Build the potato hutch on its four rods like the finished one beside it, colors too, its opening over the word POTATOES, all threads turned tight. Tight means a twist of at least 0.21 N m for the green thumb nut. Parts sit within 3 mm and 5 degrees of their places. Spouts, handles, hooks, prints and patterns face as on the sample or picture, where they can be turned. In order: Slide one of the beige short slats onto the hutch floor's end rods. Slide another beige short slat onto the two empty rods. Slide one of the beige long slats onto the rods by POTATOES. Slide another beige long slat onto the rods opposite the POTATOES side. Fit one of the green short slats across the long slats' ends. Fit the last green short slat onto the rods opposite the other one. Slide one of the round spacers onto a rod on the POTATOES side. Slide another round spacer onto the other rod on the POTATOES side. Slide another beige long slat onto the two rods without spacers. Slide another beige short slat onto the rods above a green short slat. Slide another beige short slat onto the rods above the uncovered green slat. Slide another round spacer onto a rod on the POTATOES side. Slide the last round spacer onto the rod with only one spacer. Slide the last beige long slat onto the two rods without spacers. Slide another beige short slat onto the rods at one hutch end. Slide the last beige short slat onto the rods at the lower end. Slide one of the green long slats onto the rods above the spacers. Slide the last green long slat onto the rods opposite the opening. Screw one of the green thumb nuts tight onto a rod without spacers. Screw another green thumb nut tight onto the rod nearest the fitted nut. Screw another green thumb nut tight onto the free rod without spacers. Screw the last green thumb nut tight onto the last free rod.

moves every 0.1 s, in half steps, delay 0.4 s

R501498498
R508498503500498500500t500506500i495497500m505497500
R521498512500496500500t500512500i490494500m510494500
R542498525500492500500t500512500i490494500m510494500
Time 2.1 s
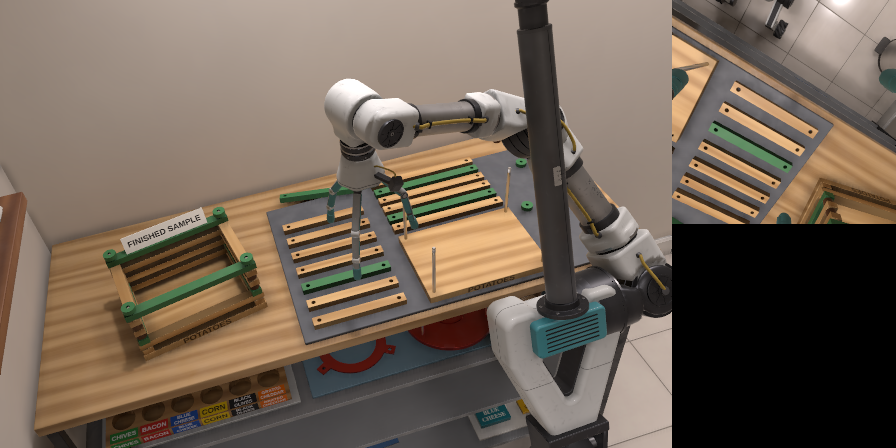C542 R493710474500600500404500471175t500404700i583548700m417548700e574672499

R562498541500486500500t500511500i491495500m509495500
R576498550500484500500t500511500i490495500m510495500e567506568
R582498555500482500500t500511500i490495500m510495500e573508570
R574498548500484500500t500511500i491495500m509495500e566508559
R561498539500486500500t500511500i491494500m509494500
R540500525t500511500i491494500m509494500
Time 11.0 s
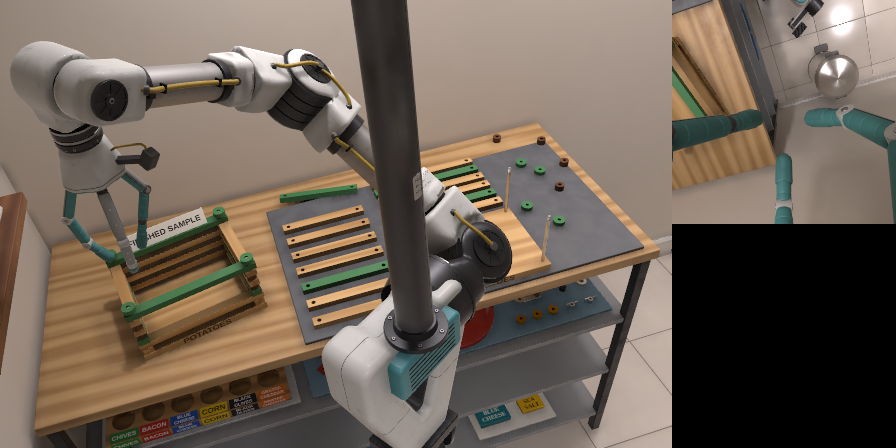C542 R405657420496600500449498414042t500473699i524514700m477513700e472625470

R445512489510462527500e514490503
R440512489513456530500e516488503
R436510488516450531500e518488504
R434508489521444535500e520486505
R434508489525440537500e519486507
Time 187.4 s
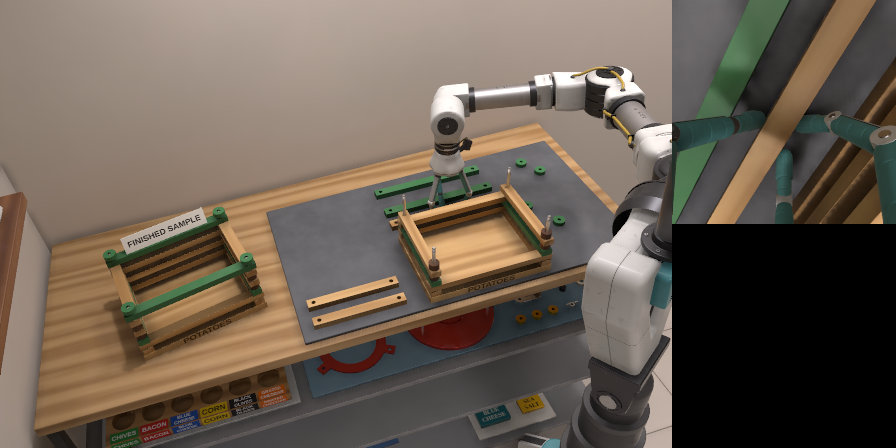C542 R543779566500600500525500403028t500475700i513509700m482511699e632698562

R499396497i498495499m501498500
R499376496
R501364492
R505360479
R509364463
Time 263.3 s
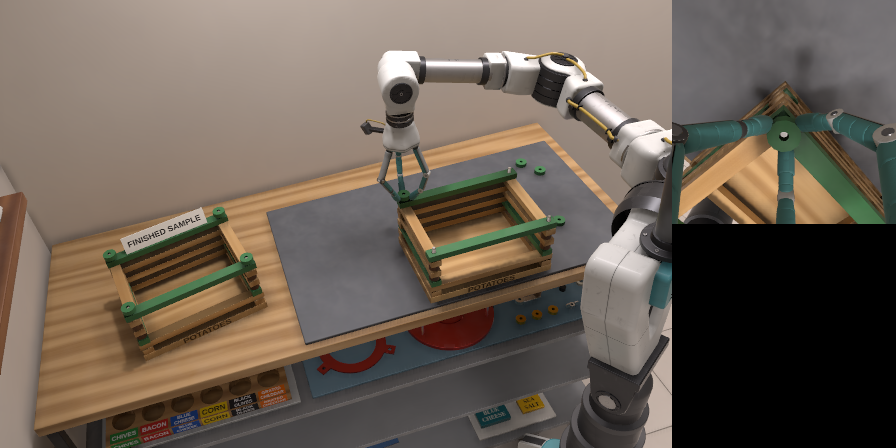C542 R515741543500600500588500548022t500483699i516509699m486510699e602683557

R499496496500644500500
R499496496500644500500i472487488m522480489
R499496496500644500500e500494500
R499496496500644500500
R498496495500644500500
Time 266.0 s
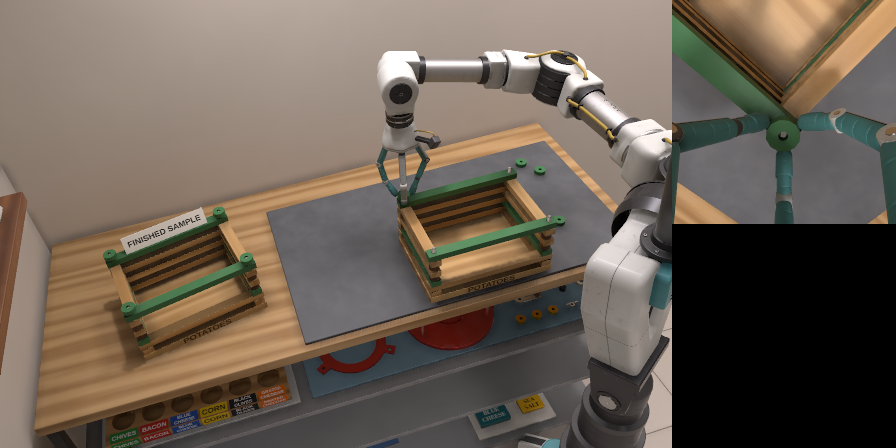C542 R515741542500600500415500447030t500478699i518510700m481511700e601682557

R501496498500356500500
R501498498500356500500
R499498496500358500500
R499498496499356502500
R499498496499356502500
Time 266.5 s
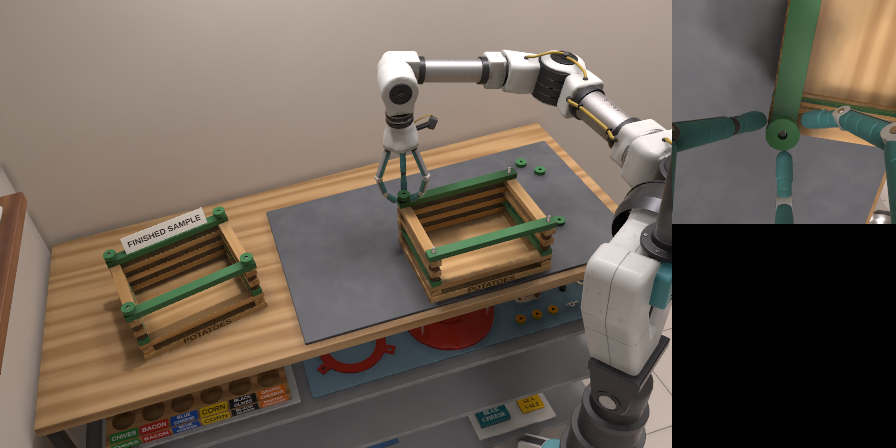C542 R515741542500600500501500400036t500476699i521512700m479512700e601682557

R501498498500356500500
R501498498500356500500
R501498496500356500500
R501498496500356500500e502500501
R501498496500356500500
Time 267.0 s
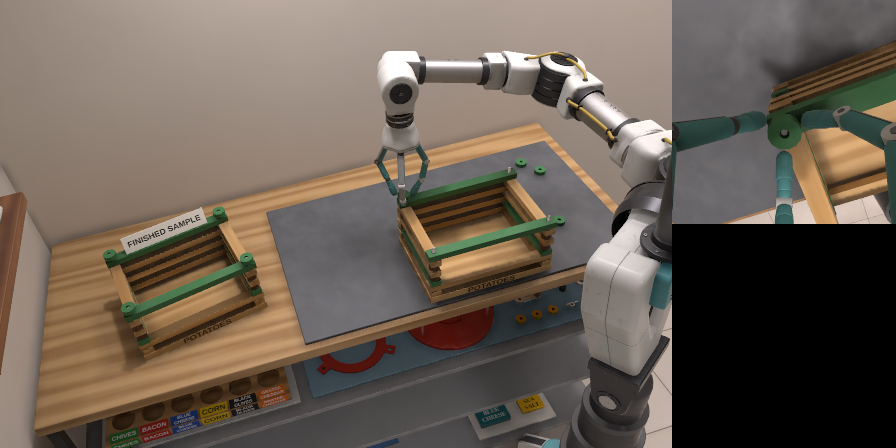C542 R515741542500600500587500450036t500476699i521512700m479512700e601683557

R501496498500356500500
R499498497499356502500
R499498497499356502500
R501498496500358500500
R501496496500358500500
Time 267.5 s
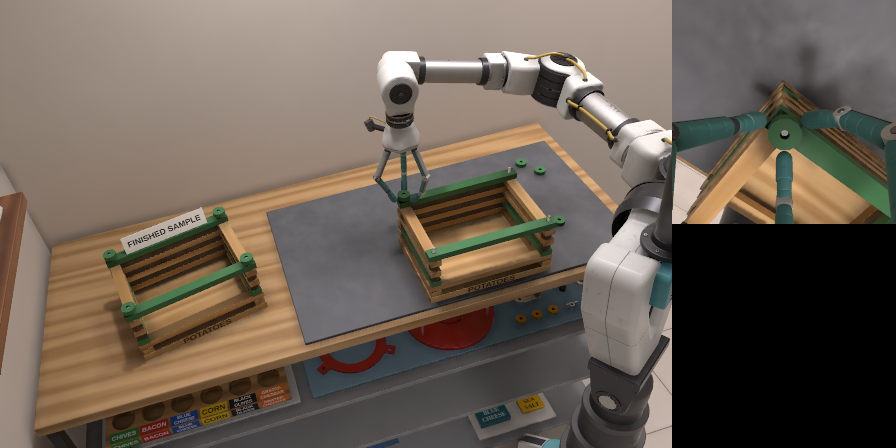C542 R515741542500600500587500549036t500476699i521512700m479512700e601683557

R499496496500356500500
R499498497500356500500
R501498498500356500500
R501498498500356500500
R501498496500356500500e502496501
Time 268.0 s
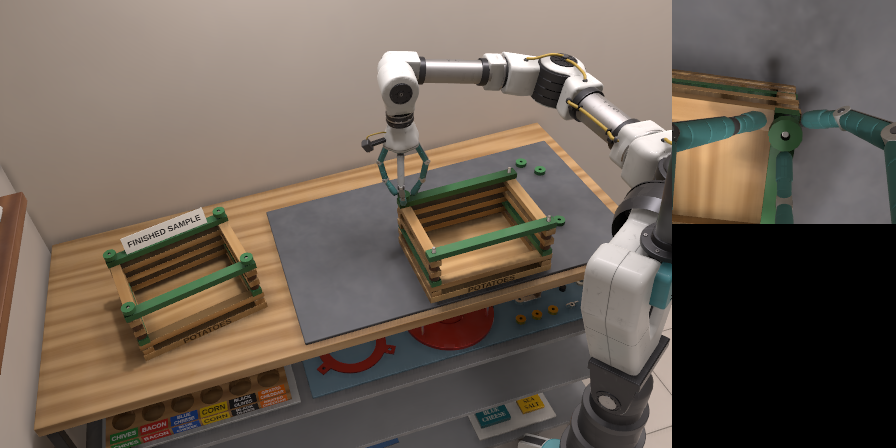C542 R515741542500600500503500600036t500476699i521512700m479512700e601684557

R499498496500356500500
R499496496500382500500
R499496497500426500500
R501498498500466500500
hold
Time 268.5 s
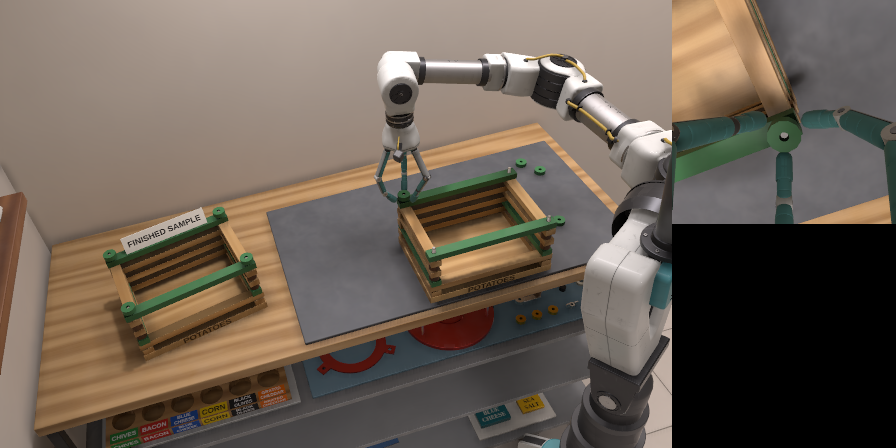C542 R515741542500600500415500553036t500476699i521512700m479512700e601684557

hold
hold
R499498496500502500500t500502500i497499500m503498500
R499498496500504500500t500505500i495497500m505497500
R499496496500506500500
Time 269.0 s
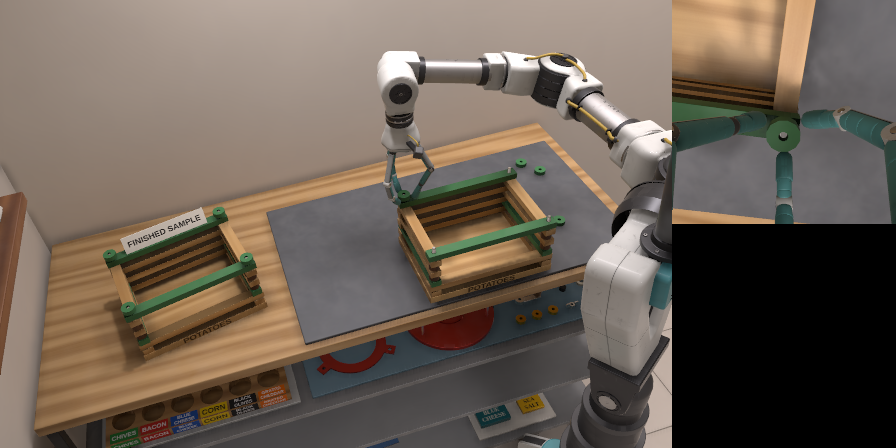C542 R515741542500600500401500512036t500476699i521512700m479512700e601684557

R501496498500506500500t500505500i496497500m505497500
R501496498500506500500t500499500i496497500m501499499
R501498496500514500500i495497500
R501498496502550501500t500506498i493497497m508495497
R501498496502592501500t500514496i485492494m518489494
R501498498500624500500t500520493i477487489m526484489
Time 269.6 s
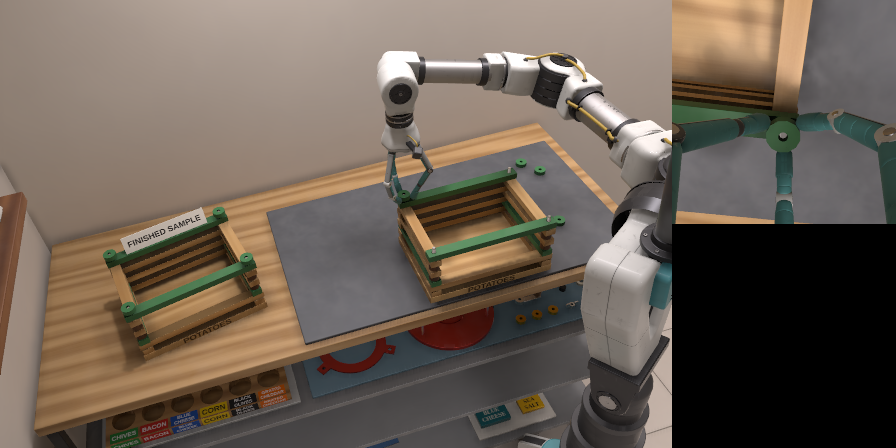C542 R515741542500600500401500515027t500480700i516509700m482510700e601684557

R501498498500638500500t500513496i481491492m520486492
R501498498500642500500i480492492
R501496496500644500500i479494493m518485493
R501496496500644500500
R501496496500644500500t500513496i478493492m519484492
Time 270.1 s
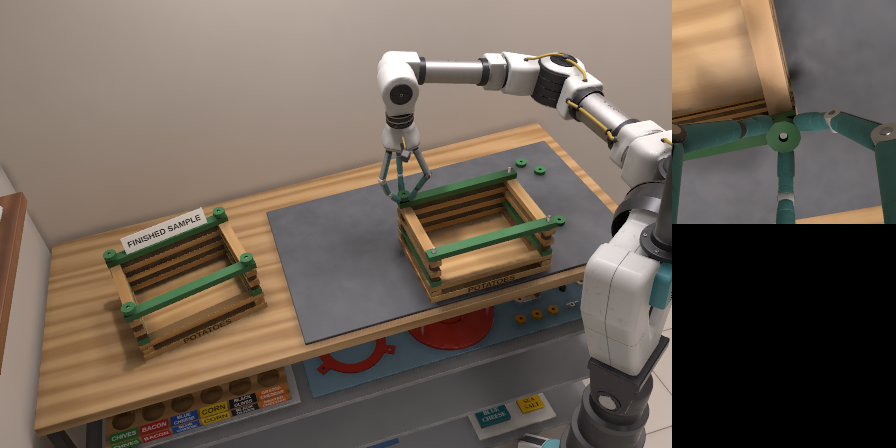C542 R515741542500600500416500555023t500483698i516506699m485511700e601684557

R501496496500644500500t500515495i475491490m522482490e500496500
R501496496500644500500t500517494i472490489m524480489
R502496494500644500500t500518494i471490488m525479488
R502496494500644500500
R502496494500644500500i471491488
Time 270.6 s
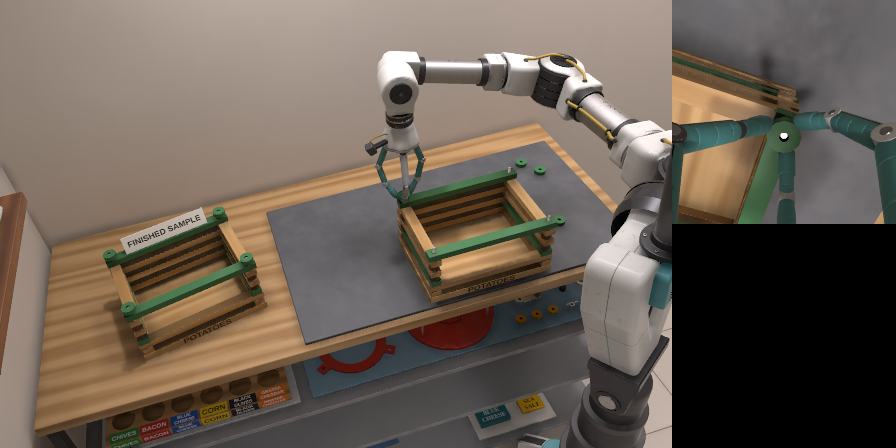C542 R515741542500600500504500600022t500483698i516506699m485512700e601684557

R502496494500644500500
R502496494500644500500
R501496492500644500500
R501496492500644500500e500494500
R501496492500644500500i470492489
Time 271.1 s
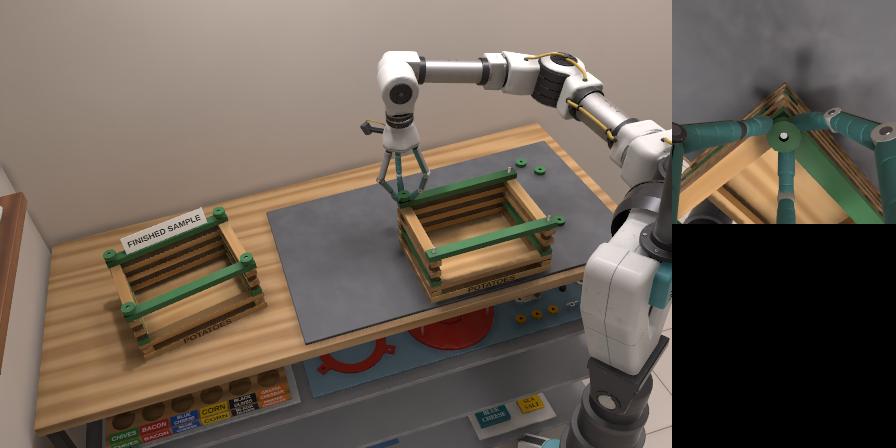C542 R515741543500600500588500547022t500483698i515506699m485511700e602683557

R500496494500644500500
R498496493500644500500
R498496493500644500500
R498496493500644500500
R496496492500644500500
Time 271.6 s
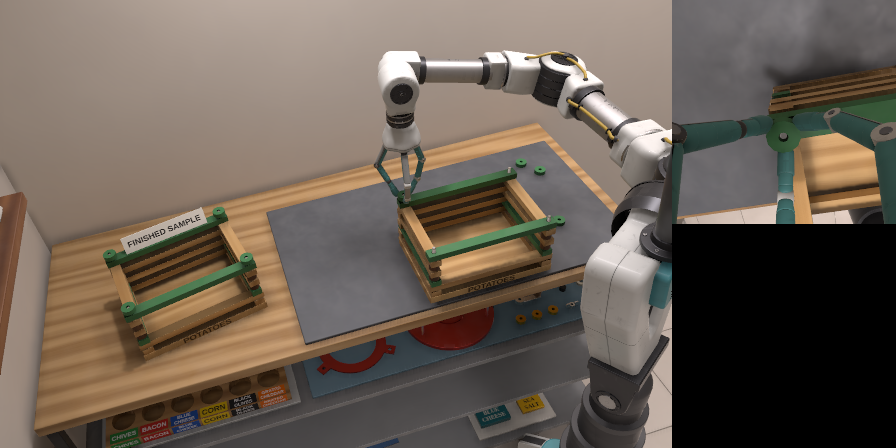C542 R515742543500600500586500448022t500483698i515506699m485511700e602683557

R496496494500644500500
R496496494500644500500i471493489
R498496495502644501500
R497496497502644501500
R497496497502636501500e500496500
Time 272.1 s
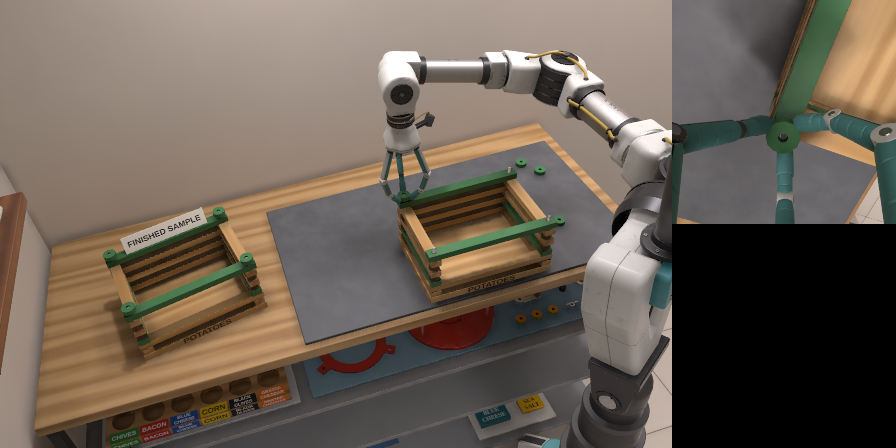C542 R515742542500600500499500400022t500483698i514507699m484510700e602683557

R497496497500598500500
hold
Ri472492489m528482487
hold
hold
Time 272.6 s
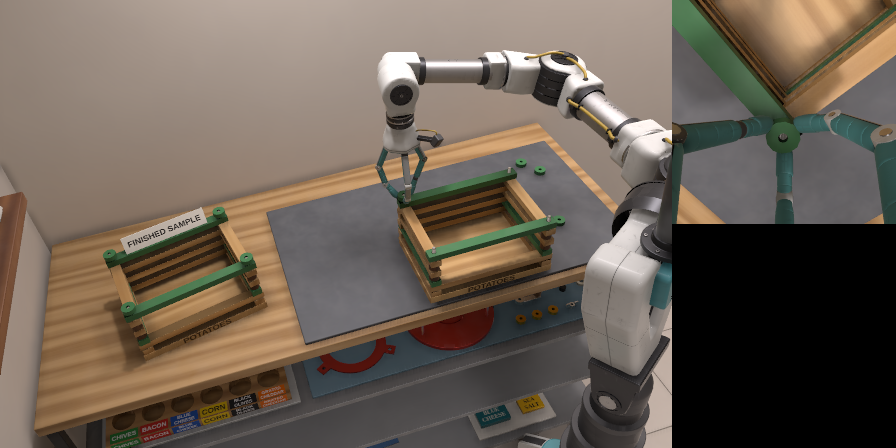C542 R515742542501600500414501449022t500483698i514508699m484510700e601683557

hold
Rt500509497i486496495m514491494
R498496499500496500500t500499500i499500500m500500501
R498496499500492500500i501501500m499500500
R499498497500482500500t500499500i501501500m499501500
R499498497502448501500t500499500i501501500m499501500
R499498497501410503500t500498500i501501500m498501500
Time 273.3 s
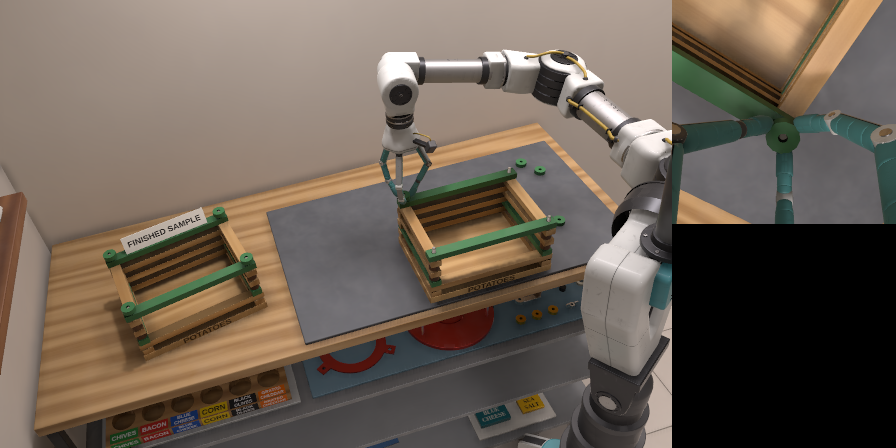C542 R515742542501600500404501471022t500483698i514508699m484510700e601682557

R499498497499380502500t500497500i503502500m497502500
R501498498500368500500t500497500i502501500
R501498496500364500500t500498500i503502500
R501496496500364500500i502502500
R501496496500364500500m500499500e500500500
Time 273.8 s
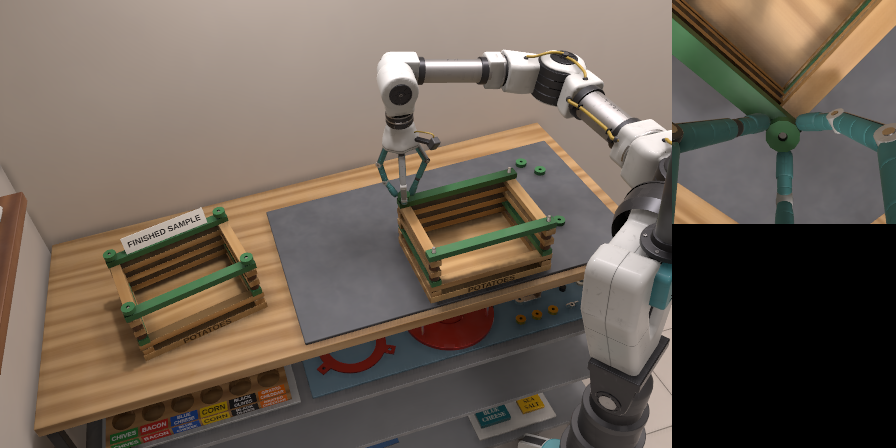C542 R515742542500600500415500448028t500479699i517509700m481511700e601682557

R501498498500364500500t500500501i501501500
R499498497500362500500
R499498496500362500500
R499498496502364501500t500499500
R501498496502364501500
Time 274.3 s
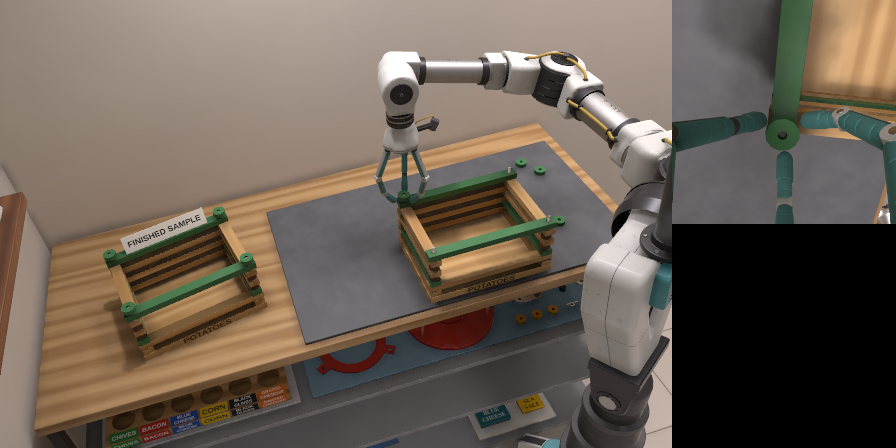C542 R515741542500600500494500400035t500476699i520512700m479513700e602683557

R501498496500364500500
R501498498500364500500
R499498497500364500500
R499496497500362500500
R501496496500362500500
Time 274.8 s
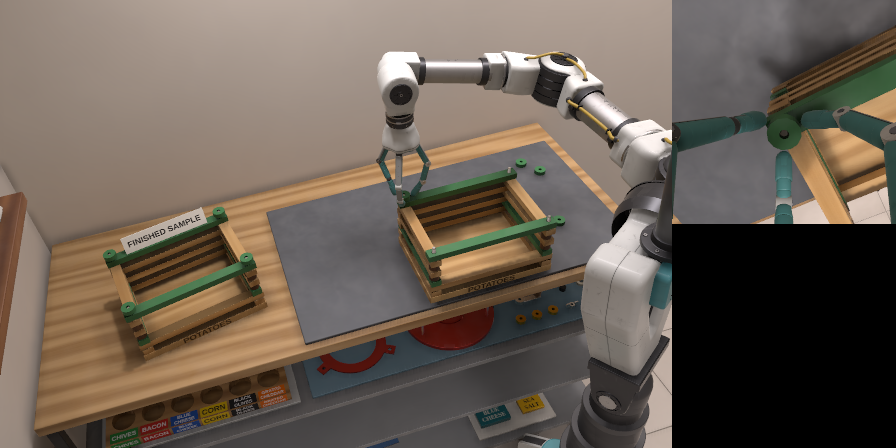C542 R515742542500600500580500440036t500476700i521512700m479512700e601683557

R501498496500362500500e502500501
R501498496500364500500
R501498498500364500500
R499496497500364500500
R499498497500364500500
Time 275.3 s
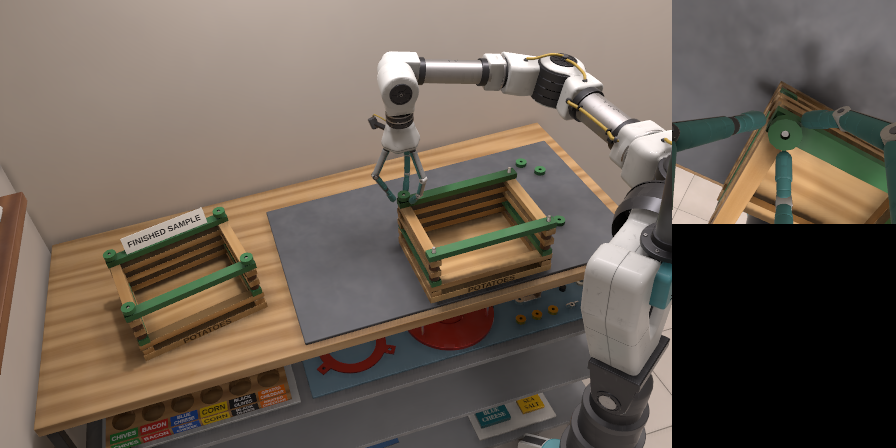C542 R515741542500600500594500534036t500475700i521512700m479512700e601684557

R499498497500364500500
R501498496500362500500
R501498496500362500500
R501498496500370500500
R501498498500408500500
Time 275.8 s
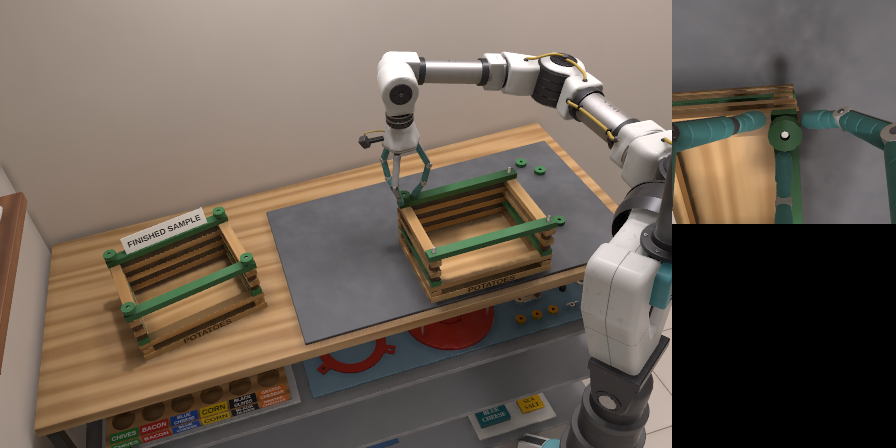C542 R515742542500600500524500597036t500475700i521512700m479512700e601684557

R501496498500450500500
hold
hold
hold
R499498496
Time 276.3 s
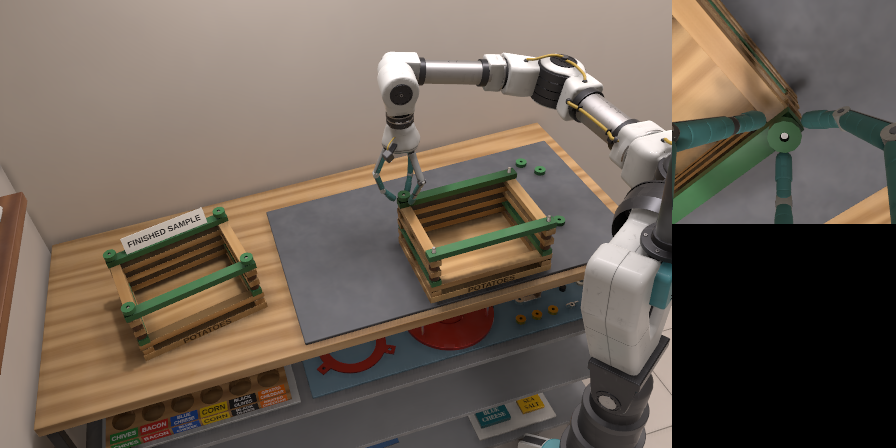C542 R515742542500600500437500577036t500475700i521512700m479512700e601684557

Rt500505500i495497500m506497500
R499498496500502500500
R501498496500504500500t500505500
R501498496500506500500t500505500i495497500m501499499
R501498496500506500500t500505500i499499500
R499498497500506500500t500501500i498499499m503498499
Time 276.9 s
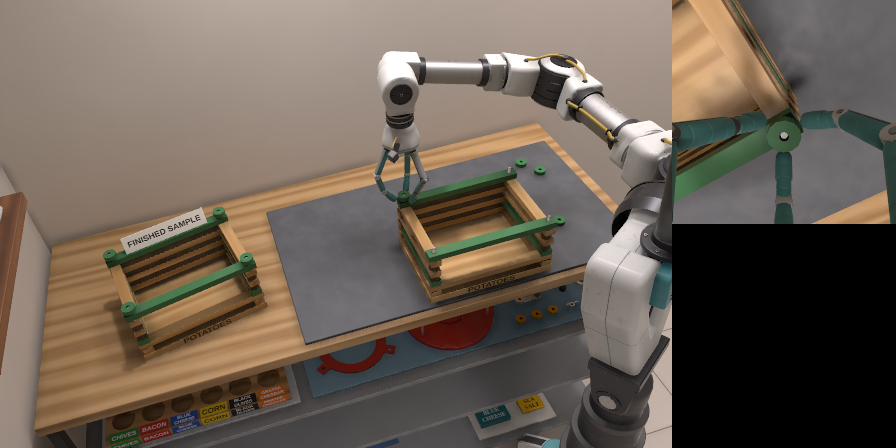C542 R515741542500600500431500572031t500478700i519511700m481511700e601684557

R499498497500530500500t500510496i486492494m517490494
R499498497500572500500t500520492i473484488m529483488e502496501
R499498496500612500500t500528488i465480483m536478482
R499498496500634500500t500523491i470484486m530481486
R499498496500640500500i470483486m529480486
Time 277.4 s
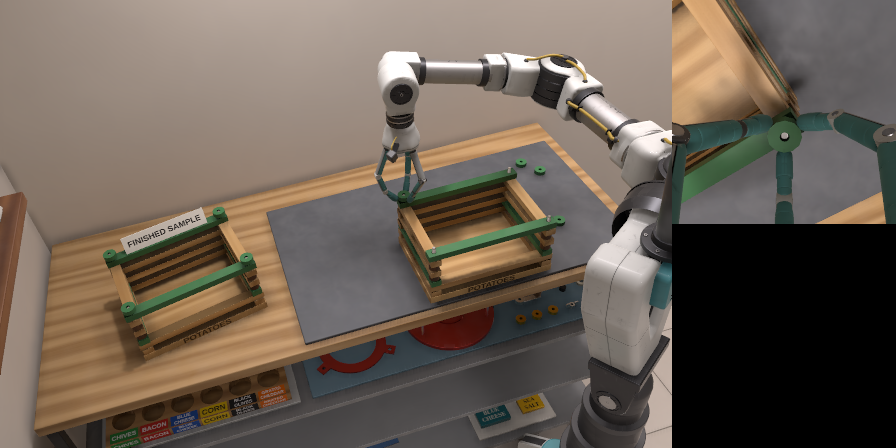C542 R515741542500600500434500575026t500482700i517510700m482511700e601684557

R501498496500642500500m529479486
R501498496500644500500t500523491i469482485m530478485
R501498496500644500500
R501498496500644500500t500526490i465480483m532476483
R501498496500644500500
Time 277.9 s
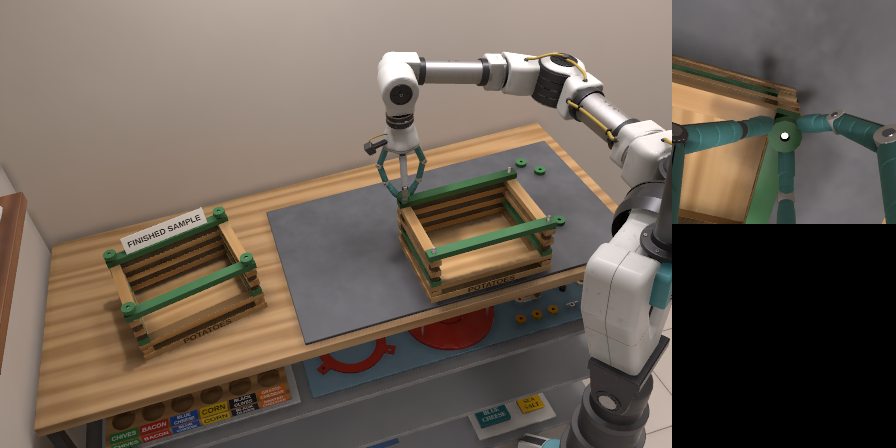C542 R515742542500600499510501600022t500484698i515509699m485511699e601684557

R501498496500644500500i465481483e502496501
R501498496500644500500m531476484
R499498496500644500500
R499498496500644500500
R499498496500644500500
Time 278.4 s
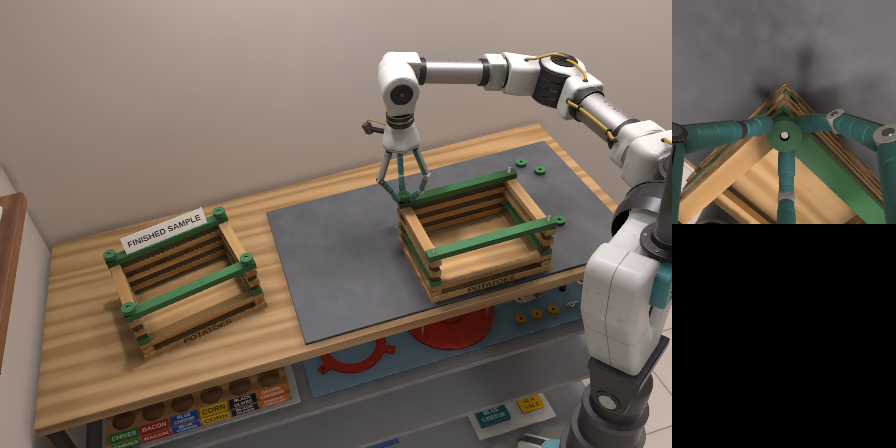C542 R515742542500600500590500543022t500483699i515509699m486511699e602684557

R501500496500646500500i464483483m530474484
R501500496500646500500
R503500497500646500500i461487483m527475485
R503500497501620498500i460489483m526474485
R503500497499576497500
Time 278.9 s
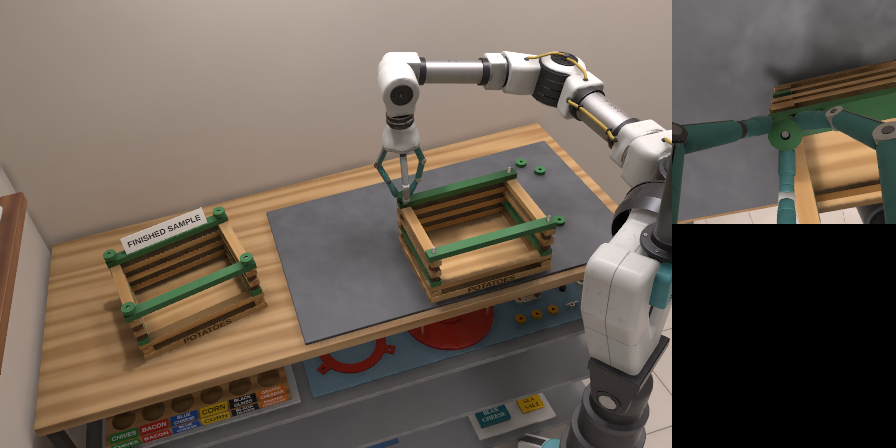C542 R515742542500600500583500444022t500483699i518506699m487511699e602683557

Ri458491483m524473485
R504500495500512500500
hold
Rt501527489i458491482m524472485
hold
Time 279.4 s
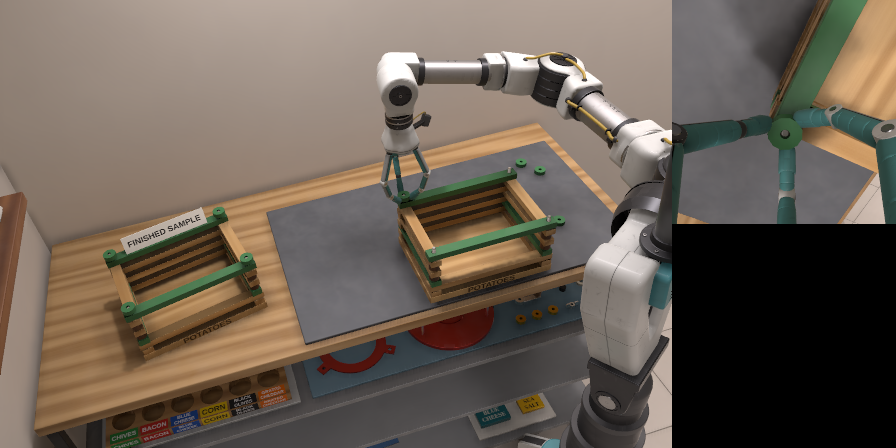C542 R514742542500600500515500401022t500483699i518505699m488510699e601683557

R504500495500504500500
R503500497500522500500t501527489i458492482m524472485
R503498497500538500500
R503498497500536500500
R502498494500524500500t501527490i459491483m527476485
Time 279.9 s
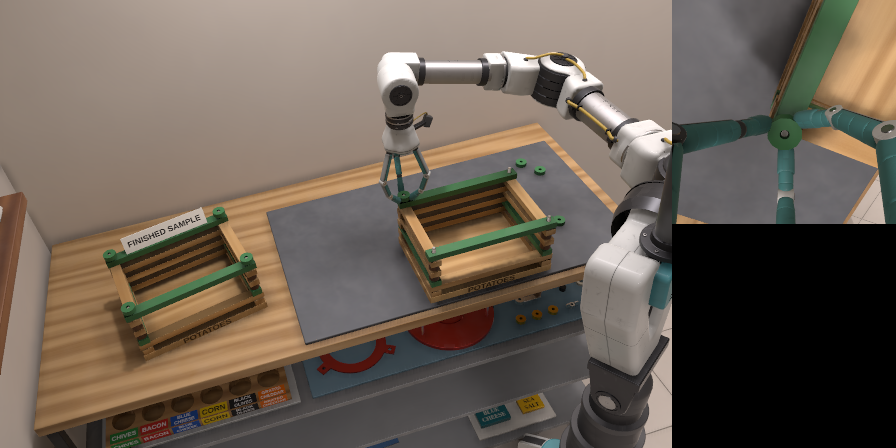C542 R515742542500600500512500401022t500482698i518506699m487509699e601683557

hold
hold
hold
hold
R502498494500458500500t501514496i479494493m514487494e502496501
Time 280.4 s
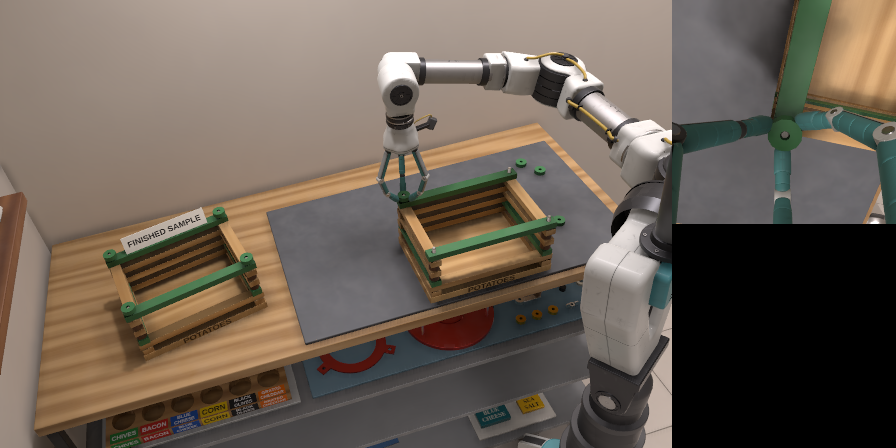C542 R515742543500600500494500400022t500483698i517507699m485507699e602683557

R502498494500420500500t500501500i500500501m500500501
R502498494500398500500t500499500i501500500m500501500
R499496496500406500500t500499500i502500500m500502500
R501478496500434500500t500499499i503499499m501503499
R508458501500462500500t500499499i503500499m499502499
R534446516500470500500t500497499i503501500m498502499
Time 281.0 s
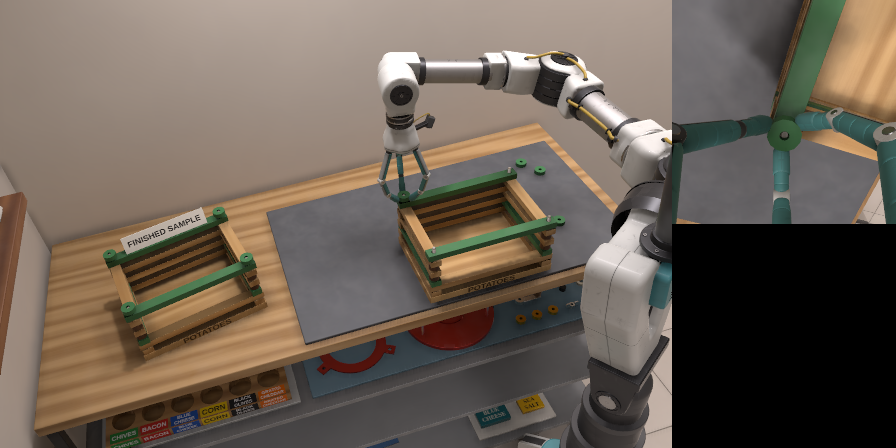C542 R515742542500600500512500401023t500482699i516508699m483506700e602683557

R567450539500462500500t500497500i503502500m497503500
R598468558500450500500t500498501i501502500m497503500
R614486566500442500500t500499501i501502500
R622498569500440500500t500499501
R622506569501438498500i500501501
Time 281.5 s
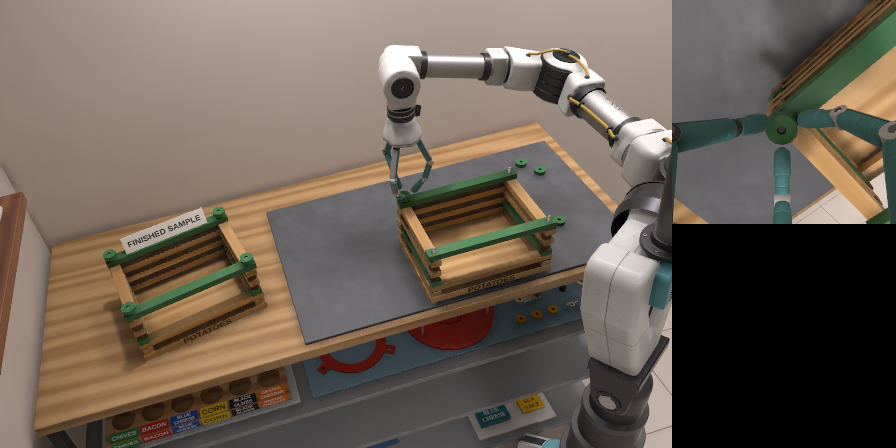C542 R516737543500600500556500417030t500479698i520509699m481509699e603681557

R621508571501436498500
R621510571501436498500
R621510571500436500500e621512494
R622510569500436500500e617510488
R620514568500438500500e617510482
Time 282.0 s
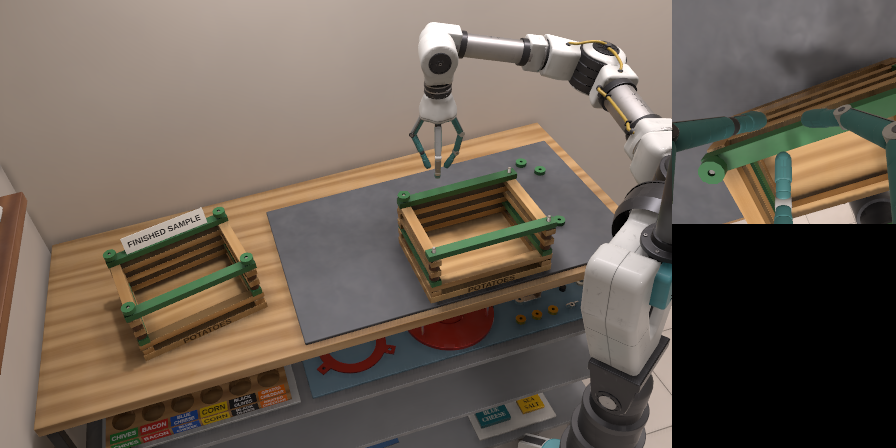C542 R539734557499600500584500445036t500476699i522512699m478512699e626682562

R618522567501438498500
R613542565501442498500
R608560562501444498500
R603574558500446500500
R601578557502446501500
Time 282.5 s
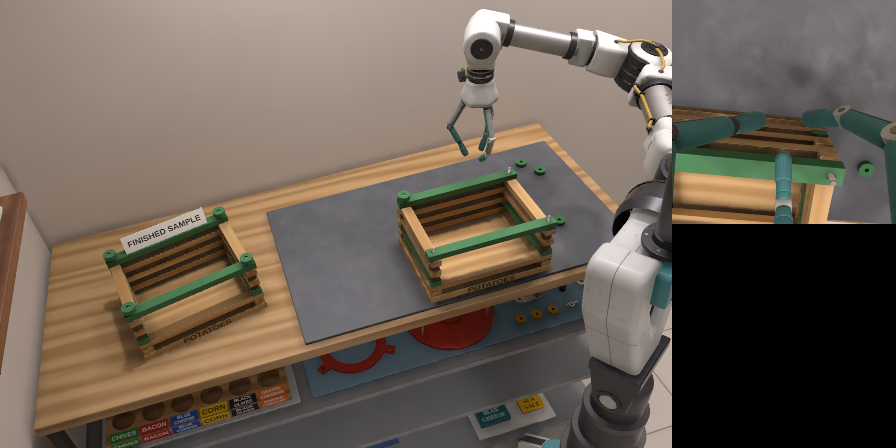C542 R565737572499600499599500488036t500476699i522512700m478512699e651684561

R601580557502448501500
R599578556502448501500
R599578556500448500500
R595576555501450498500
R583568547501456498500
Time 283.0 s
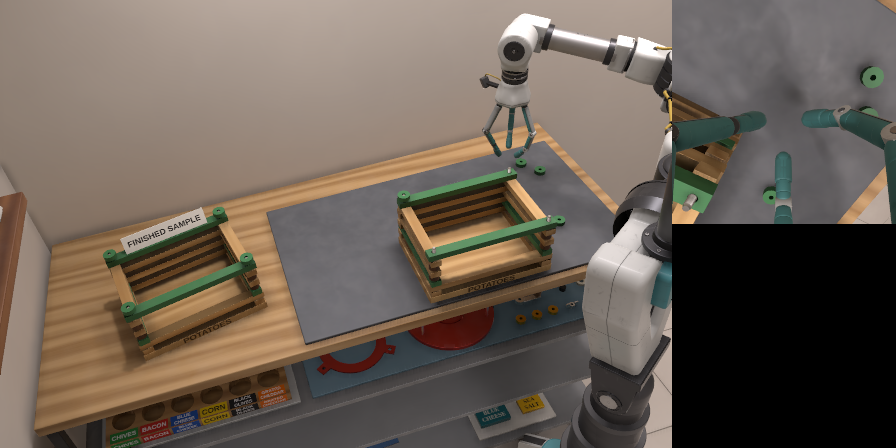C542 R587749586500600499596500528036t500476699i522512700m478512699e670689555

R566556536502466501500
R539534520502480501500
hold
hold
R501498498
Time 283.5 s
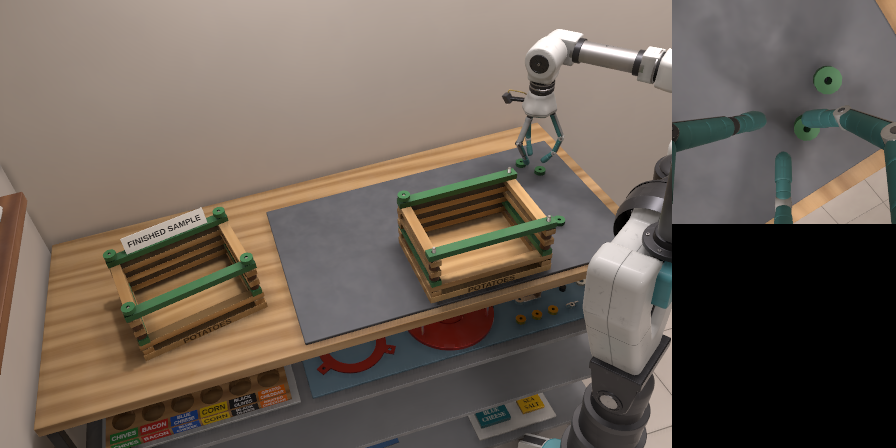C542 R607766598500600499580500561036t500476699i522512700m478512699e682692550

hold
hold
R499508497
R499520497
R499530497
R501530498
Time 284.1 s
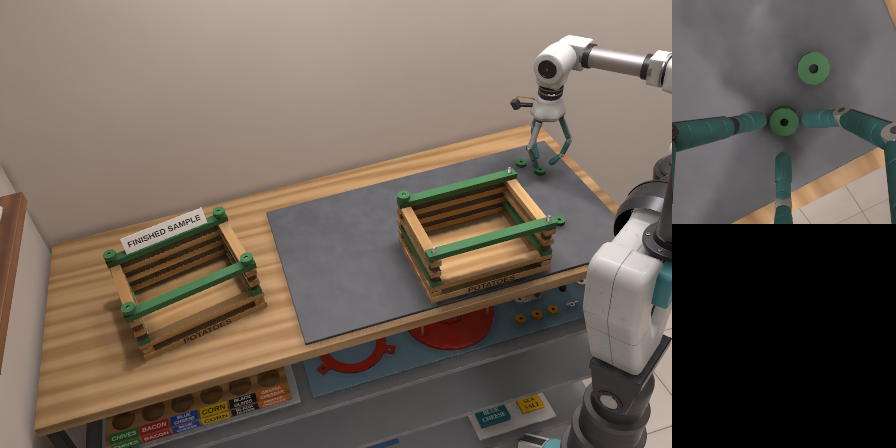C542 R612771601500600500574500567036t500476699i522512700m478512699e684692548

R501528498
R501524496
hold
R499506496
hold
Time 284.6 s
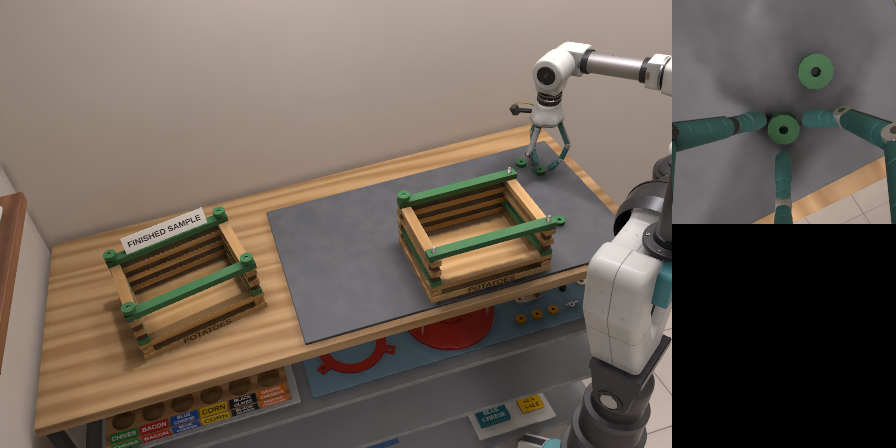C542 R612776602500600500574500567036t500476699i522512700m478512699e684693548

hold
hold
Rt500502500i497499499m502500500
Rt500504500i495498499m504499500
Ri495498500
Rt500504500i496498500m503498500
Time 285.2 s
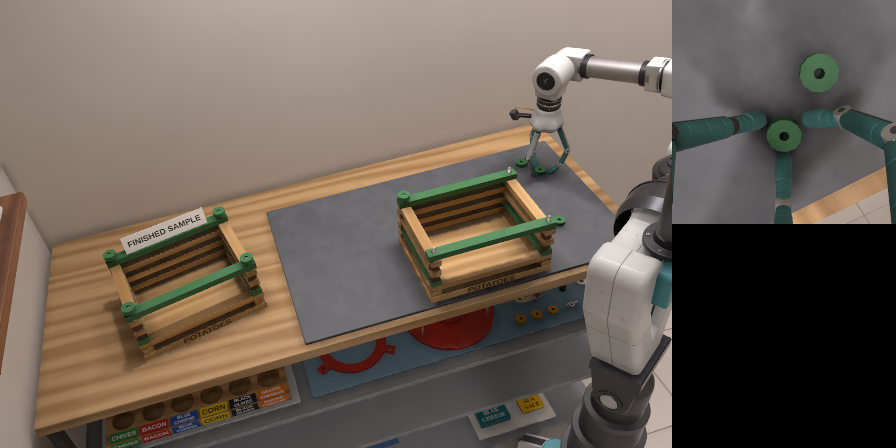C542 R612779601500600500574500567036t500476699i522512700m478512699e684693548

Rt500504500i497498500m503498500
Rt500504500i496497500
Rt500501500i499499500m501499500
Rt500505498i493496497m507496498
Rt500510497i487492495m513492496
Rt500512496i484491494m516491494
